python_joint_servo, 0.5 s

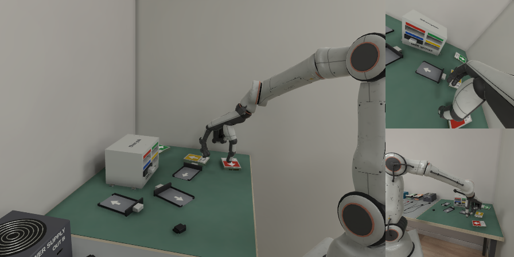R joints 15 5 110 21 47 -65, 615 -42 867, -4 5 -100, 95 31 -3, 80, tips 22 16 176, 33 117 178, 9 117 178, -15 58 93, -30 55 85. Torso joints 330. Base. Camera -85 690 1251, 73 -62 -27, -63 -77 6
arm.servo_j([0.254, 0.094, 1.914, 0.366, 0.815, -1.133])
arm.gripper.move(0.080)
arm.move_thumb(0.022, 0.016, 0.176)
arm.move_index(0.033, 0.117, 0.178)
arm.move_middle(0.009, 0.117, 0.178)
arm.move_ring(-0.015, 0.058, 0.093)
arm.move_little(-0.030, 0.055, 0.085)
torso.move(0.330)
base.move(0.000, 0.000, 0.000)

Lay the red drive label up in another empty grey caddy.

arm.servo_j([0.417, 0.246, 1.739, 0.395, 1.157, -1.783])
arm.gripper.move(0.079)
arm.move_thumb(0.021, 0.015, 0.177)
arm.move_middle(0.009, 0.117, 0.177)
